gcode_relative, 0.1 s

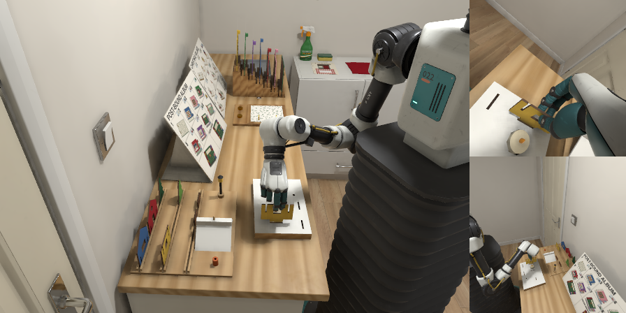R 336 -166 99, 3 5 -100, 39 92 5, 0, tips 15 40 124, 24 54 125, 6 54 125, -10 42 56, -22 42 51. Base. Camera 748 494 810, -31 -76 -57, -92 38 0

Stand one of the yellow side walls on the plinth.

G91 G1 X0.4 Y-0.4 Z-1.1 A0.1 B0.6 C0.0 S0.0
